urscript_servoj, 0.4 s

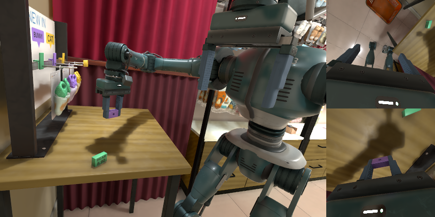R joints 81 62 -78 103 -94 95 -66, 456 -316 104, 1 -1 -100, 96 28 1, 41. L joints 115 28 -90 98 114 -98 72, 417 81 274, 0 0 -100, 0 -100 0, 110. Torso joints 335. Base. Camera 688 231 304, -62 -74 -26, -78 61 14
servoj([1.4114, 1.0760, -1.3604, 1.7899, -1.6435, 1.6514, -1.1548]) # right
rq_move(160) # right
servoj([2.0084, 0.4867, -1.5685, 1.7063, 1.9860, -1.7185, 1.2517]) # left
rq_move(0) # left
set_torso([0.335])
set_base([0.000, 0.000, 0.0000])

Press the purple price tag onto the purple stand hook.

servoj([1.4429, 1.1640, -1.3110, 1.8822, -1.5874, 1.7294, -0.6882]) # right
rq_move(182) # right
